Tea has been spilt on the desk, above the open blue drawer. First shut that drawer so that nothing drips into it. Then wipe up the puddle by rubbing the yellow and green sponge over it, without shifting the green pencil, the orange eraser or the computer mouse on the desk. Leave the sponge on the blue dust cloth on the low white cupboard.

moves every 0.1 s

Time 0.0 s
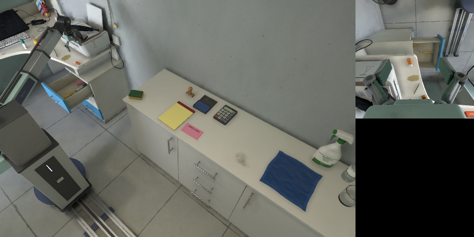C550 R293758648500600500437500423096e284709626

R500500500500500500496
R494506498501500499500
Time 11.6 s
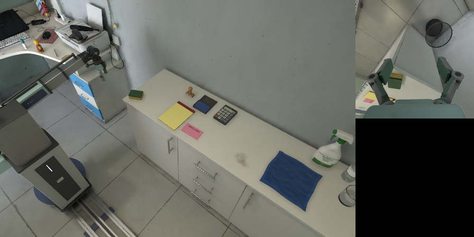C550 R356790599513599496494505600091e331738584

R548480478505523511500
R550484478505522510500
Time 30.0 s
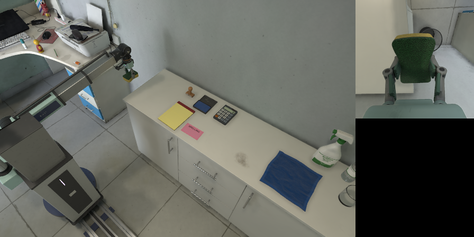C550 R409783593500600499423501563055e390731578

B445500500
B443500500
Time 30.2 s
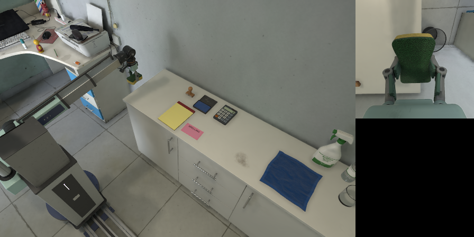C550 R418783586500600499423501563055e398731571

B440500500
B437500500
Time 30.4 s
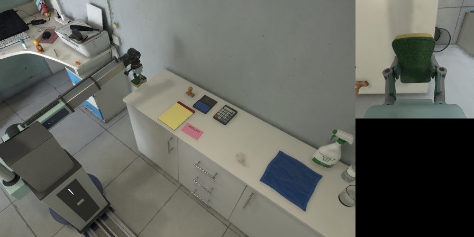C550 R428783578500600499423501563055e408731564

B434500500
B432500500
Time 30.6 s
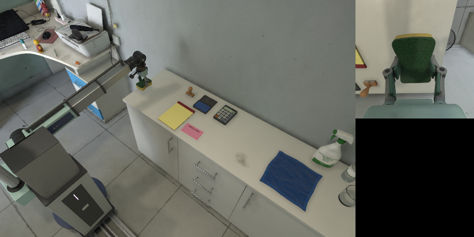C550 R439783570500600499423501563055e418731555

B430501500
B428501500
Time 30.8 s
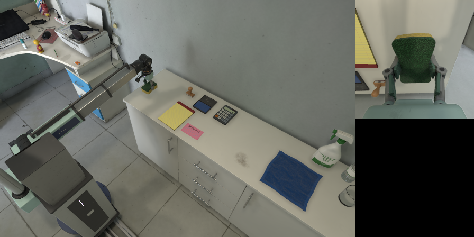C550 R450783560500600499423501563055e429731546

B427500500
B425499500
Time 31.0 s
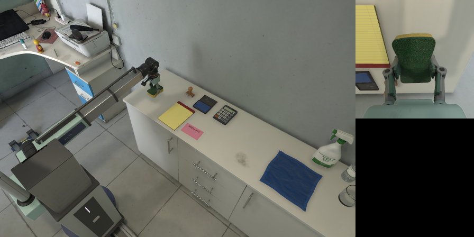C550 R461783551500600499423501563055e441731536

B424500500
B422501501
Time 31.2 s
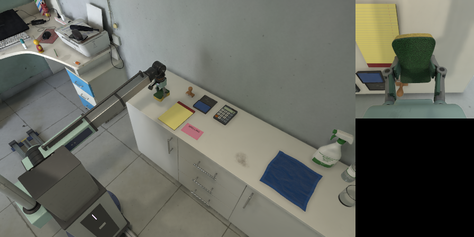C550 R474783541500600499423501563055e453731526

B421500501
B420500500
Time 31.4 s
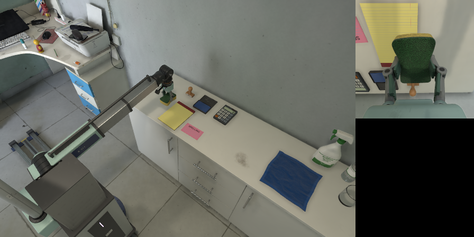C550 R486783531500600499422501563055e465731516

B420500500
B420500500
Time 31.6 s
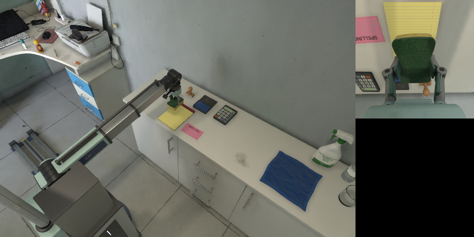C550 R499783520500600499422501563055e478731506

B419500500
B419501500
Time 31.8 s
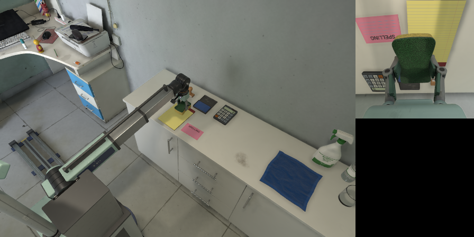C550 R512783509500600499422501563055e491731495

B419500500
B419500500
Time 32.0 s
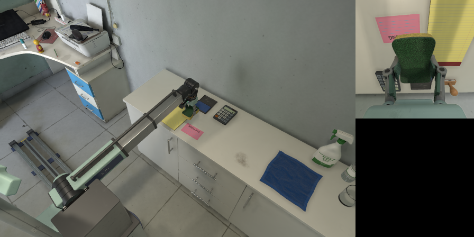C550 R524783499500600499422501563055e503731485

B419500500
B420500500
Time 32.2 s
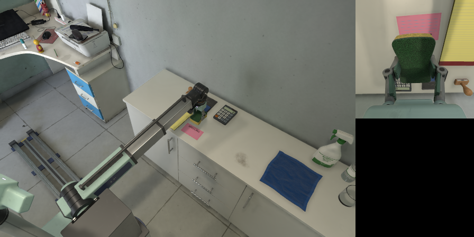C550 R537783488500600499422501563055e516731474

B422500500
B423501500
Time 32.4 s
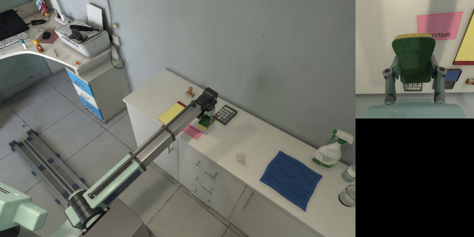C550 R550783478500600499422501563055e529731464

B424501500
B425500500
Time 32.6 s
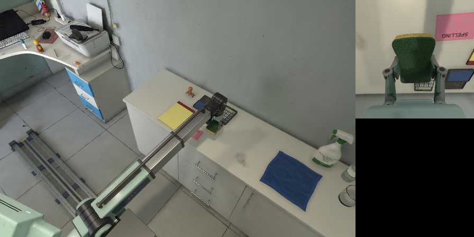C550 R559783470500600499422501563055e541731454

B426500500
B428500500
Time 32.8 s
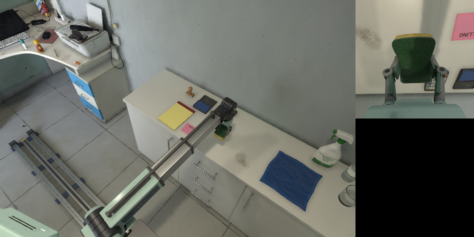C550 R573783459500600499422501563055e553731444

B430500500
B432500500
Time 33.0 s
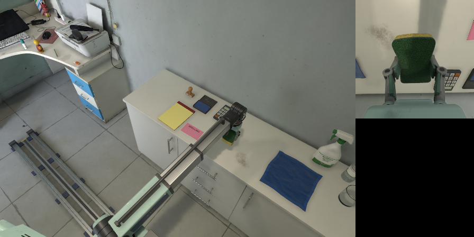C550 R584784450500600499422501563055e564731435

B434500500
B437500500
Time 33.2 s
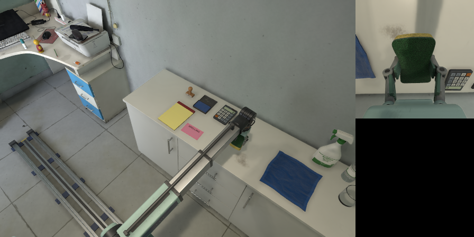C550 R595783441500600499422501563055e575731426

B440501500
B442500500
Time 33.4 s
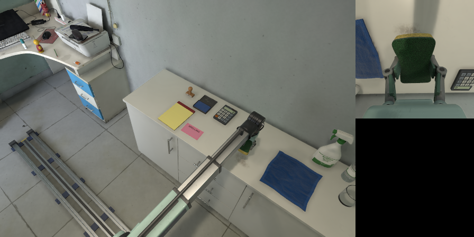C550 R604783433500600499422501563055e584731418

B445500500
B448500500
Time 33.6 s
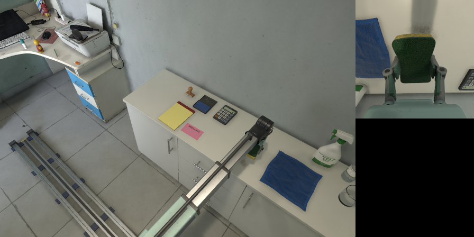C550 R613784426500600499422500563055e593731411

B451500500
B454500500
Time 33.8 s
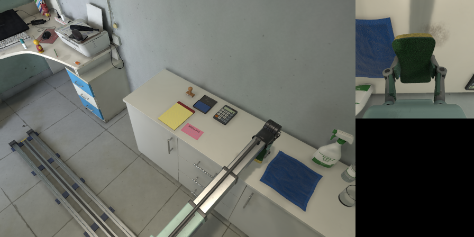C550 R621784420500600499422501563055e601731405

B457501500
B461500500
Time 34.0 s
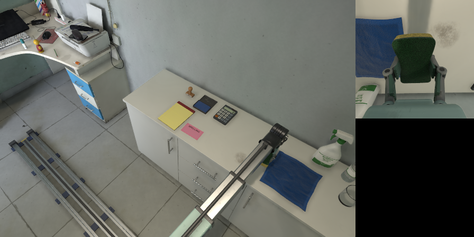C550 R627783414500600499422501563055e608731399

B464500500
B468500500
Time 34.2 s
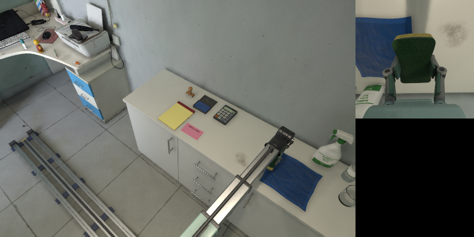C550 R633784410500600499422501563055e614731394

B472500500
B476500500
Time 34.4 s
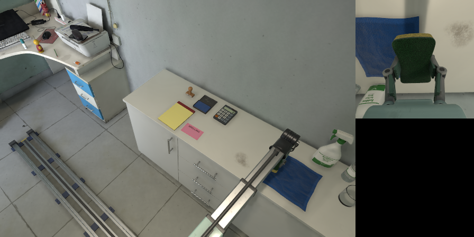C550 R637784406500600499422500563055e618731390

B479500500
B483500500
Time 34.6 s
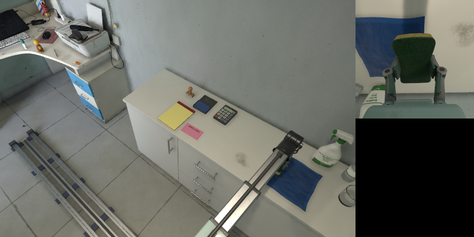C550 R640783404500600499422501563055e622731388

B487500501
B491500500
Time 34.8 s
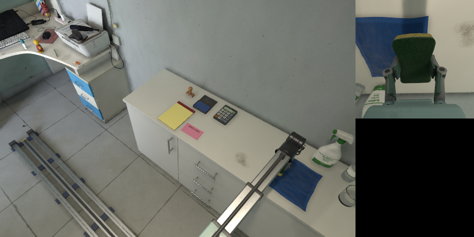C550 R642783402500600499422500563055e624731386

B494500500
hold
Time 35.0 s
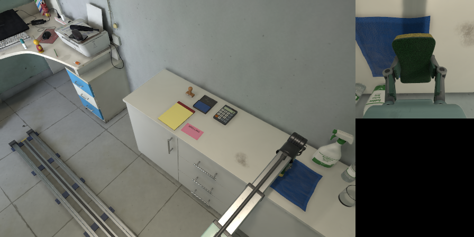C550 R643783401500600499422501563055e625731385

hold
hold
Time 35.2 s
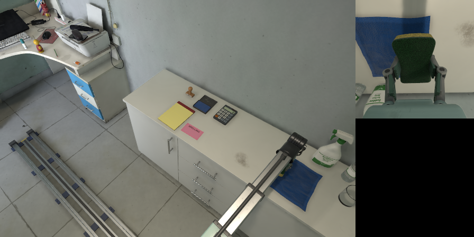C550 R643783402500600499422501563055e625731385

R509507499
R520515497
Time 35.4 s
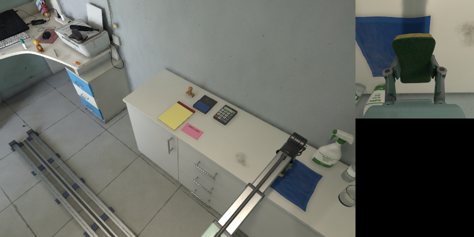C550 R644784401500600499422501563055e625731385

R532526496
R539532495
